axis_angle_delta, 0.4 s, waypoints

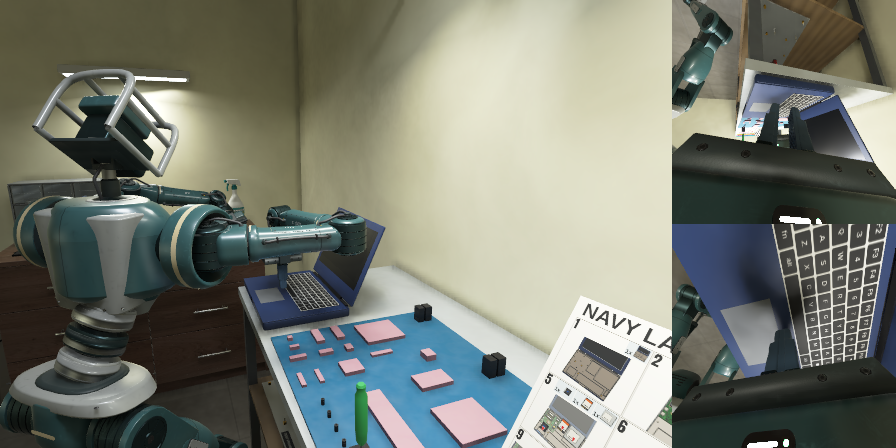R 384 -234 57, 1 0 -100, 64 -77 0, 0. L 536 -7 121, -27 -68 -69, 79 -56 25, 15. Base. Camera -634 -749 490, 93 31 -21, 32 -95 -1

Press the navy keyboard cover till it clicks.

right position: 0.0 -0.1 -1.1; rotation: 0.67 -0.05 -0.74 0.1; gripper: 0.0
left position: 0.0 0.0 0.0
base: 0.0 0.0 0.0
